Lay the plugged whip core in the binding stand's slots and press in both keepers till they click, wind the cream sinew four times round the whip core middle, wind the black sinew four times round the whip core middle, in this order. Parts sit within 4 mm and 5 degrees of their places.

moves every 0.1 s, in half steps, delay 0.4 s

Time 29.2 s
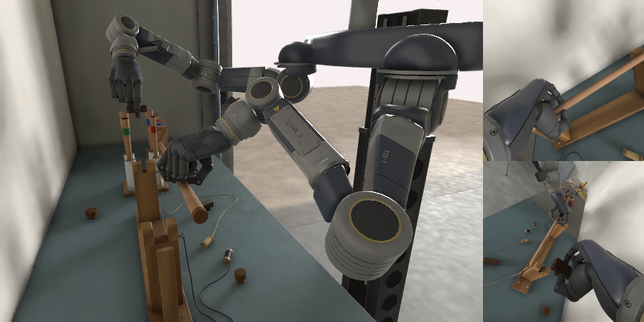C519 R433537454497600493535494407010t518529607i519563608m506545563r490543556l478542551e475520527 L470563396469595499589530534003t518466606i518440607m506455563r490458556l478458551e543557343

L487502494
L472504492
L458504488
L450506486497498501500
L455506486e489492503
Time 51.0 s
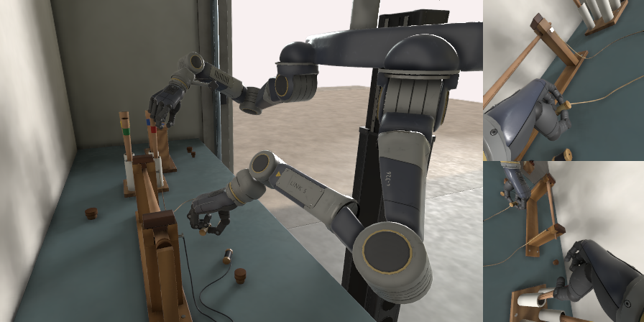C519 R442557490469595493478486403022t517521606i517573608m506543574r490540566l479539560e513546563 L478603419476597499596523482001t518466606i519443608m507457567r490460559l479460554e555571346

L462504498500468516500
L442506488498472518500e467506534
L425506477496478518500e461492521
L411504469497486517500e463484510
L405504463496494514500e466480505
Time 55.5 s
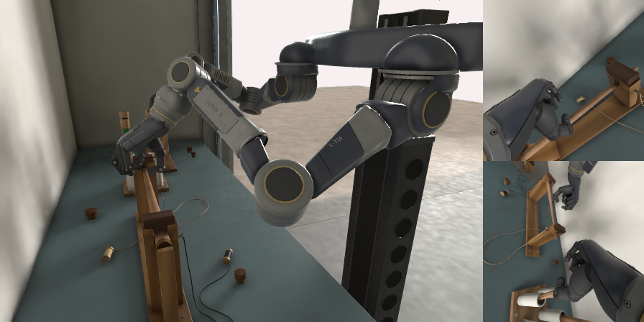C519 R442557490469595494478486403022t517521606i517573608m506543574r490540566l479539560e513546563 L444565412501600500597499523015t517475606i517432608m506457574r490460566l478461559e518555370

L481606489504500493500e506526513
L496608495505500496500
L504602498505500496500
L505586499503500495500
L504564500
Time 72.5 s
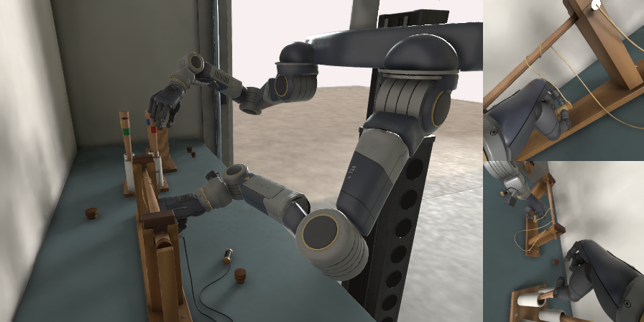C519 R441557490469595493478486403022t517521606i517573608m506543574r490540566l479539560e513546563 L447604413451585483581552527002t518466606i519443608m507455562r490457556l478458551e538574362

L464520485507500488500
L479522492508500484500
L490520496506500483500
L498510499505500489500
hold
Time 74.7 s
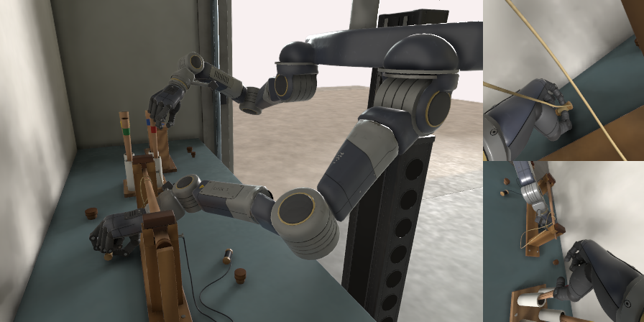C519 R442557490469595493478486403022t517521606i517573608m506543574r490540566l479539560e513546563 L425609405454588484583548529006t518468606i520441609m507455562r490457556l478458551e528567366

L588482525501498494500i499500500m500500505r500500506l500499504e531520484
L598488532505500484500m500501504r500501505l501501504e529520487
L598490534508500479500r500500504l501501504e523516493
L597486533507500476500r500500502e515512498
L592474533508502475500m500500501e507506500
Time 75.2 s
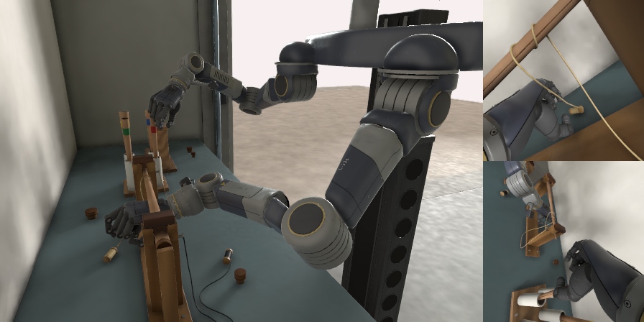C519 R442557490469595493478486403022t517521606i517573608m506543574r490540566l479539560e513546563 L435602408445581480576559529016t517475607i518432608m507456570r490459561l478460555e532570364

L577448531508508472500
L556422523509512470500
L529406513508514472500e457460502
L504398505506516475500e448444501
L475402494503520476500e449436499
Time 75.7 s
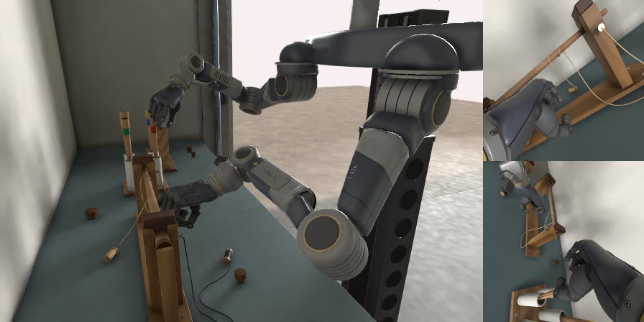C519 R442557490469595493478486403022t517521606i517573608m506543574r490540566l479539560e513546563 L461597417462592487586540531016t517475607i517432608m507456574r490460566l479461559e538574362

L451414484504522474500e454432498
L427438474505522477500e463438496
L409462468505522480500
L404486462504520482500
L402504461500518484500
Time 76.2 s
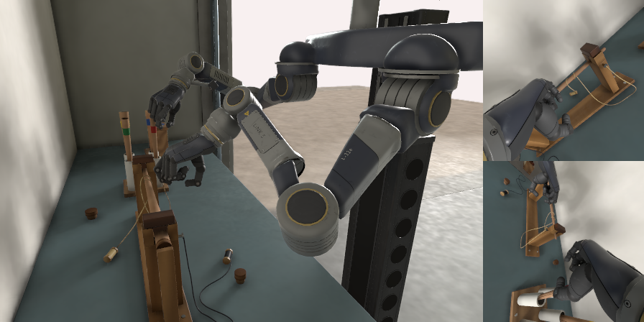C519 R441557490469595493478486403022t517521606i517573608m506543574r490540566l479539560e513546563 L463572419484599495597516518016t517475607i517432608m507456574r490460566l479461559e528562362

L405526463500516484500
L415548467502514485500
L437574473503510488500
L459594482502506489500e490508527
L482606491504504490500
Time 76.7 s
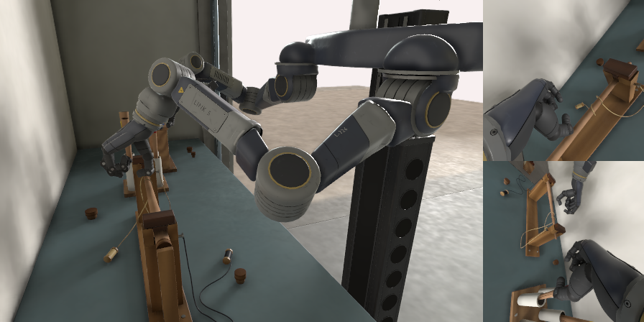C519 R441557490469595494478486403022t517521606i517573608m506543574r490540566l479539560e513546563 L438566410504600499600496500016t517475607i517432608m507456574r490460566l479461559e518548364

L496608495502500492500
L503602499501500494500
L504588500500500496500
L504564500501500498500
L504540498501500498500
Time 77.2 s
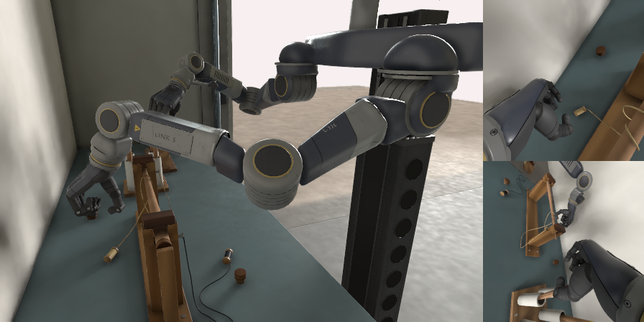C519 R442557490469595493478486403022t517521606i517573608m506543574r490540566l479539560e513546563 L426588406517599502598483491016t517475607i517432608m507456574r490460566l479461559e514548372

L504518498
L503504499
hold
L503498499
L503500499t500496500i500504500
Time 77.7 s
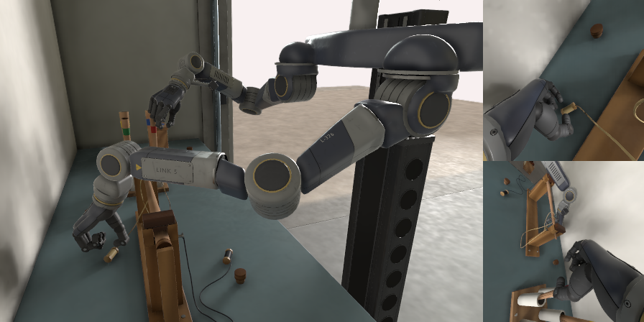C519 R442557490469595493478486403022t517521606i517573608m506543574r490540566l479539560e513546563 L426607406521598503597479491016t517475607i517432608m507456574r490460566l479461559e515555376

L506508501501498498500t500495500i500505500
L508518502502496497500i500505500
L506524501502496497500t500497500i501505500
L504526500502498497500i501505500
L505518499t500498500i501505500
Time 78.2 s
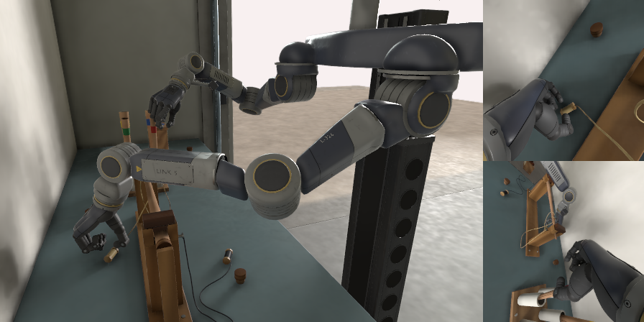C519 R442557490469595493478486403022t517521606i517573608m506543574r490540566l479539560e513546563 L426607406521598503597479491013t517473607i517434608m507456574r490460566l479461559e515555377

Lt500498500i500505500
Lt500497500i500505500
L504504498t500500499i500501499
Lt501496497i501504497m500500498r500500498l500500499
Lt501492496i501506496m500500497r500500497l501500497
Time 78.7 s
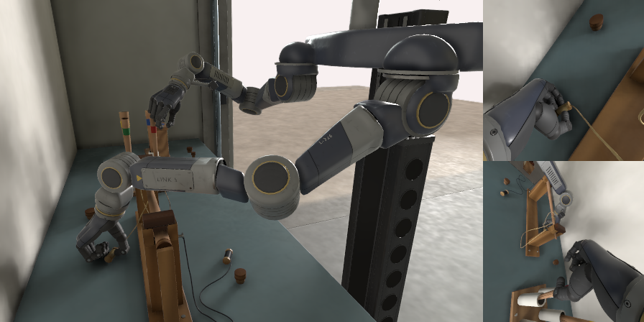C519 R442557490469595493478486403022t517521606i517573608m506543574r490540566l479539560e513546563 L427612407523597506597477493005t517468607i519441608m507456574r490460566l479461559e515556379

Lt501491495i501507496m500500497
Lt501491496i502509496m500500497r500500497l501499497
L504500498m500500497r500500497l501500497
L502490497500498500500t500492497m500500497l500500498
L500474500497498501500m500500497r500500497l500500498
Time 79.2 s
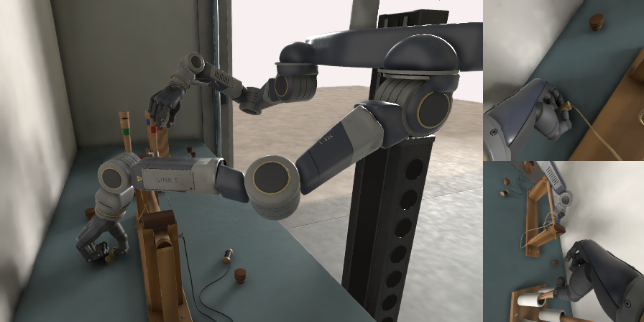C519 R442557490469595493478486403022t517521606i517573608m506543574r490540566l479539560e513546563 L427613407523597506597477493002t518467606i519443607m507456572r490460564l479461558e516557379

L497452498495496504500e494478491
L497434498497494505500m500500497r500499497l500499498e492472486
L496414495496492507500
L496400495495490509500m500500497l500499498
L498392496495490511500m500499498r499499499
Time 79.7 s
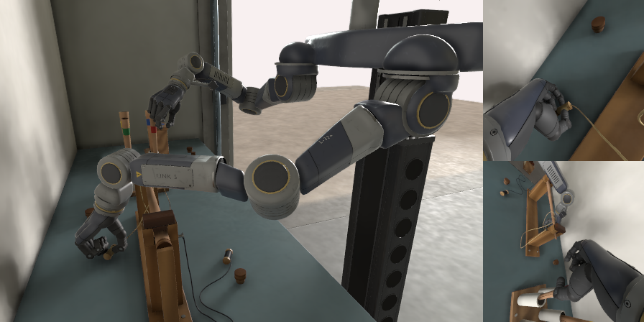C519 R441557490469595493478486403022t517521606i517573608m506543574r490540566l479539560e513546563 L426609406523597504597478495001t518466606i520443608m507456567r490460560l479461554e515556378

L501390498495490511500
L505390499497488512500e491458488
L511390502499488513500i501509494m500499499r500499499l500499499e495458485
L526396507498490515500e501468479
L547404515498490518500
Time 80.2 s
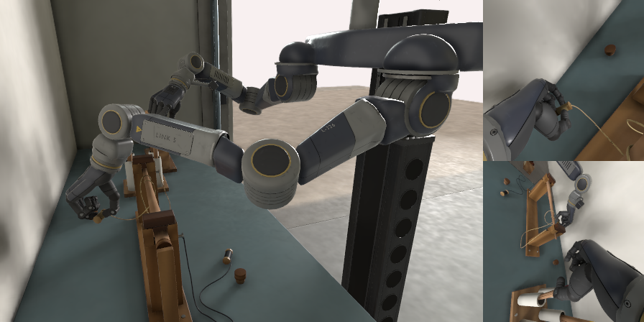C519 R442557490469595493478486403022t517521606i517573608m506543574r490540566l479539560e513546563 L424584406514599502599486504002t518466606i520443608m507456564r490459557l478459551e514548373

L570424524498492518500
L587444530498496518500
L598466534500500516500e521518470
L604484538501502514500
L607498540499502513500
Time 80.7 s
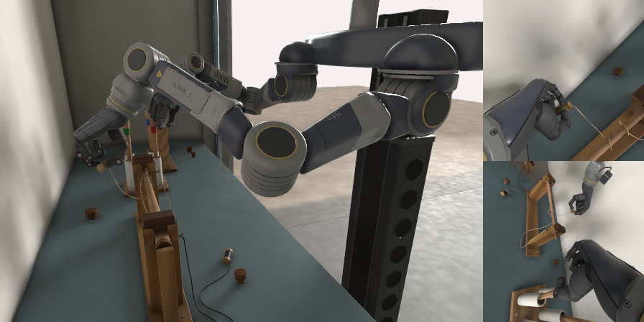C519 R441557490469595493478486403022t517521606i517573608m506543574r490540566l479539560e513546563 L431556408498600501599502515002t518466606i520443608m507454563r490458556l478458550e514540368

L607512540500502512500
L602530537501500514500e519538495
L592550533499498513500e521542496
L578572526499494513500e525552501
L560590520499492513500e531558503
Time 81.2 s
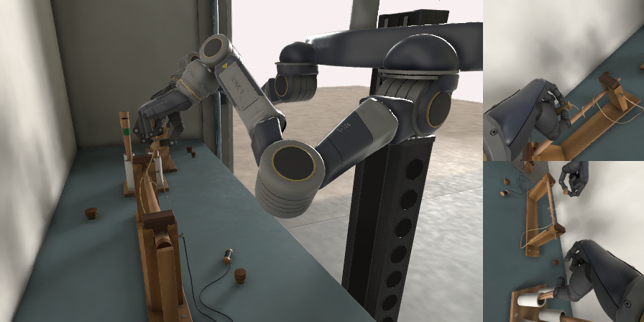C519 R442557490469595493478486403022t517521606i517573608m506543574r490540566l479539560e513546563 L458550418482598500597518515002t518466606i520443608m507454562r490458556l478458550e519545361

L539600512498490511500e535558500
L523606505496488510500e539552498
L505608499496488510500e540546496
L488604493498488511500e538538495
L467594485497488512500e528526496
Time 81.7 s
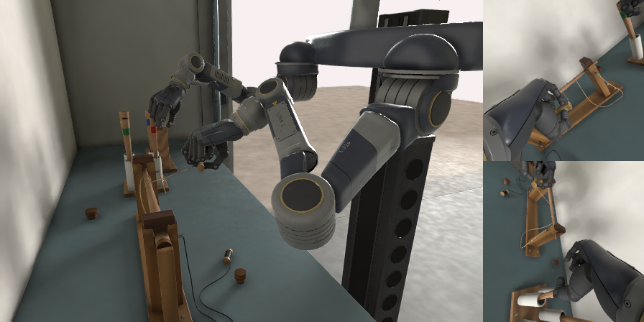C519 R442557490469595493478486403022t517521606i517573608m506543574r490540566l479539560e513546563 L477568425468595498593531519002t518466606i520443608m507454562r490458556l478458550e525558360

L446582477496490514500e518516497
L426558468496492514500e504502498
L413532463495494511500e494492499
L404514462495496511500e486484501
L400506460497498512500e479480504
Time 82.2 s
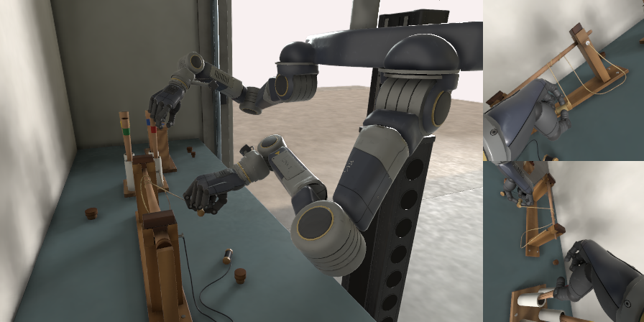C519 R442557490469595493478486403022t517521606i517573608m506543574r490540566l479539560e513546563 L473596423459591491586542529002t518466606i520443608m507454562r490458556l478458550e535569360

L400500460498498511500e475480506
L402500461496498510500t501491495i501510494r500499500e472480511
L411502465e473480514
L424504470e476482516
L445512478503500495500e480486514
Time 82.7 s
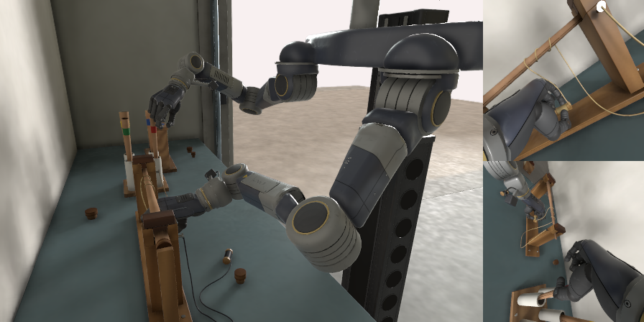C519 R441557490469595493478486403022t517521606i517573608m506543574r490540566l479539560e513546563 L447604413450585485580552531002t518466606i520443608m507454562r490458556l478458550e533568360

L464520485507500488500e483488513
L479524492508502484500
L490520496508502484500
L498512499
L501502498502500497500
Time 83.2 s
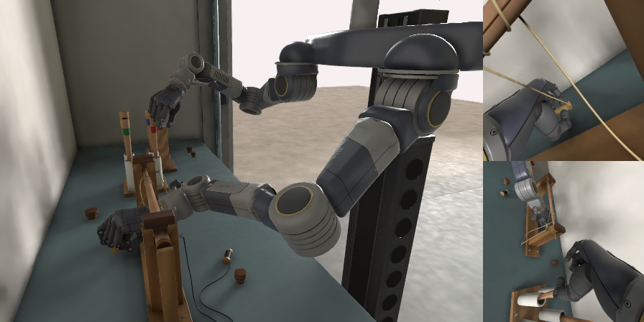C519 R442557490469595493478486403022t517521606i517573608m506543574r490540566l479539560e513546563 L427607405451586484580552531002t518466606i520443608m507454562r490457556l478458550e527563363

hold
hold
hold
hold
hold
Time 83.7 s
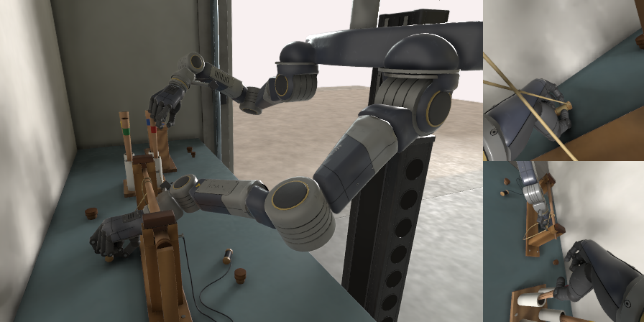C519 R442557490469595493478486403022t517521606i517573608m506543574r490540566l479539560e513546563 L425611405459591489585542533002t518466606i520443608m507454562r490457556l478458550e525561365

hold
hold
hold
hold
hold
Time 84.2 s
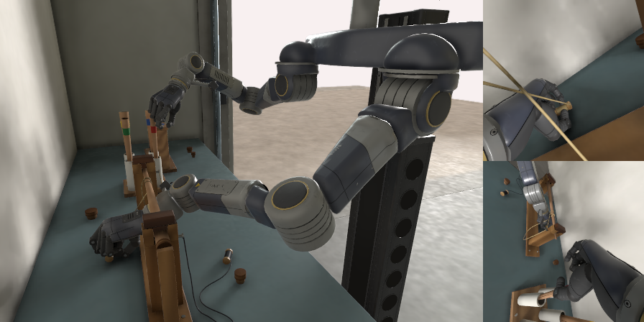C519 R442557490469595493478486403022t517521606i517573608m506543574r490540566l479539560e513546563 L425611405459591489585542532002t518466606i520443608m507454562r490457556l478458550e525561365

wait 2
L503498499499500502500t500494497i500508496
L503494499498500503500t500498499i500502499
L503490499498500508500t500501500i500499500
L503486499496500510500t500503500i500498500
L504480500494498513500t500504500i500497500
L506476501490498517500t500505501i500495499m500500501
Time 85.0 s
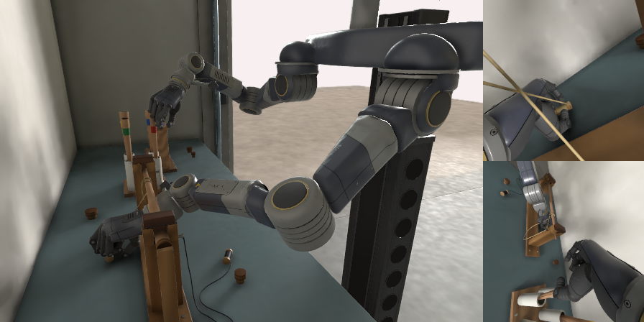C519 R442557490469595493478486403022t517521606i517573608m506543574r490540566l479539560e513546563 L425611405459591489585542532002t518466606i520443608m507454562r490457556l478458550e525561365

L520470505489498519500t499506500i499491499m500501505r500500503l500501503
L539466510490498517500i498493499m500502507r500500504l501503504e508504491
L564474518496498507500m500502507r500501504l501502506e515506483
L588484525501498494500m500500506r500502506l500501503e523512481
L598488532505500484500m500500505r500502504l500500502e524514484
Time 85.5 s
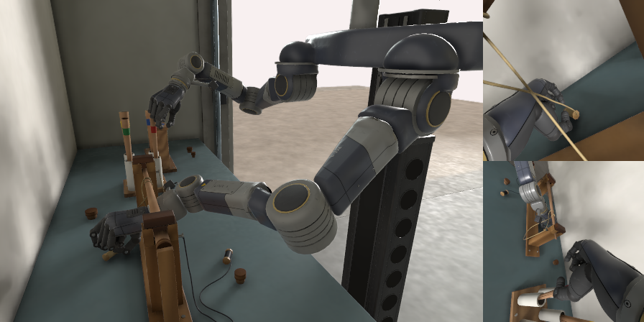C519 R442557490469595493478486403022t517521606i517573608m506543574r490540566l479539560e513546563 L425607405450585484580552530008t518470606i519439608m507454563r490457556l478458550e526563365

L598488534508500479500r500502503l500500502e518512490
L597484536508502475500r500500502e513510494
L593474536508504472500r500500502e505504496
L577448528508508472500l501500502e494488494
L555422522508514472500e482470491
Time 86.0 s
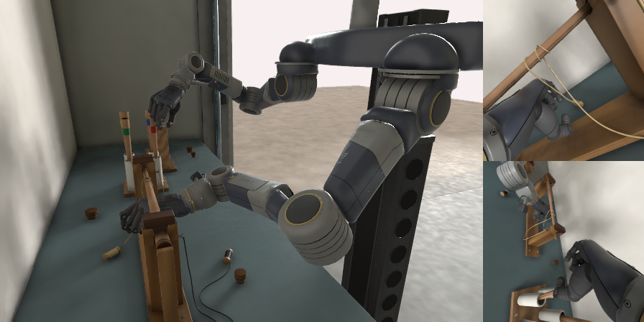C519 R442557490469595493478486403022t517521606i517573608m506543574r490540566l479539560e513546563 L443600411449584481578555530015t517474606i518432607m507456573r490459563l478461556e531565360

L527402514507518474500e472456492
L503396507506522475500e467446492
L477404495503526476500
L453418485503528476500
L429440475504528479500
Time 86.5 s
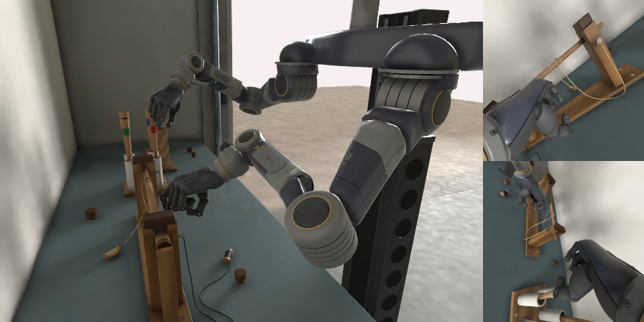C519 R442557490469595493478486403022t517521606i517573608m506543574r490540566l479539560e513546563 L466589419469595490590532528015t517474606i518432607m507457574r490459566l479461559e531564358

L412464467503526480500
L404486462500526481500
L400502460500524481500e473464521
L405526463500522484500e472472530
L413548466502520485500e470482541
